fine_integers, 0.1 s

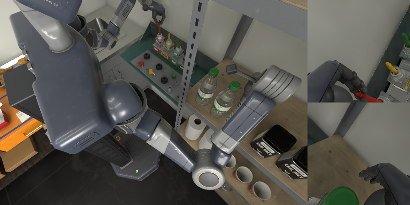R 493 -356 1230, 0 0 -100, 94 34 0, 96, tips 15 -12 123, 21 106 124, 4 106 125, -13 107 122, -28 104 102. L 583 336 1129, 5 3 -100, -92 38 -4, 3, tips 15 -36 125, 24 -54 125, 7 -53 126, -10 -43 56, -22 -42 51. Base. Camera 59 -432 1744, 23 43 -87, 82 -57 -7
49301,-35555,123026,-18075,-25662,52,9600,1493,-1202,12307,2112,10563,12425,394,10631,12533,-1255,10667,12163,-2812,10436,10223,58296,33644,112932,-17152,25573,-15,320,1528,-3552,12452,2397,-5412,12509,690,-5332,12620,-980,-4294,5609,-2201,-4165,5132,0,0,0

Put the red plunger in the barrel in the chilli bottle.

49323,-35545,123018,-18097,-25647,56,9600,1492,-1200,12307,2112,10562,12425,393,10631,12533,-1256,10666,12164,-2813,10435,10223,58326,33642,112369,-17152,25570,-22,0,1368,-4466,12157,2340,-5120,12394,623,-4720,12313,-989,-4311,5590,-2140,-4101,5099,13,-5,-4
